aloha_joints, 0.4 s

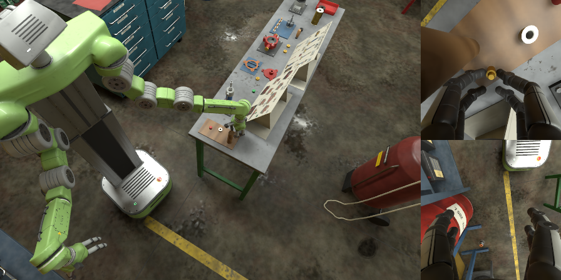R joints 27 -23 97 43 112 157 -5, 434 -377 215, 0 0 -100, 0 100 0, 126, tips 18 -74 147, 18 74 147, -18 74 147, -18 -74 147. L joints 43 29 38 15 31 -99 -41, 486 570 26, 0 -1 -100, -88 47 0, 16, tips 18 16 146, 18 -16 146, -18 -16 146, -18 17 146. Torso joints 747. Base. Camera 794 -93 1261, -28 37 -88, 76 65 3
[0.746, 0.514, 0.666, 0.256, 0.537, -1.728, -0.711, 0.13, 0.018, 0.016, 0.146, 0.018, -0.016, 0.146, -0.018, -0.016, 0.146, -0.018, 0.017, 0.146, 0.474, -0.402, 1.686, 0.743, 1.956, 2.742, -0.088, 1.00, 0.018, -0.074, 0.147, 0.018, 0.074, 0.147, -0.018, 0.074, 0.147, -0.018, -0.074, 0.147, 0.747, 0.000, 0.000, 0.000]

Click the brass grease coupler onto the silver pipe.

[0.747, 0.518, 0.662, 0.254, 0.537, -1.727, -0.712, 0.00, 0.018, 0.011, 0.145, 0.018, -0.010, 0.145, -0.018, -0.009, 0.145, -0.018, 0.009, 0.145, 0.473, -0.401, 1.684, 0.744, 1.957, 2.741, -0.088, 1.00, 0.018, -0.074, 0.147, 0.018, 0.074, 0.147, -0.018, 0.074, 0.147, -0.018, -0.074, 0.147, 0.747, 0.000, 0.000, 0.000]
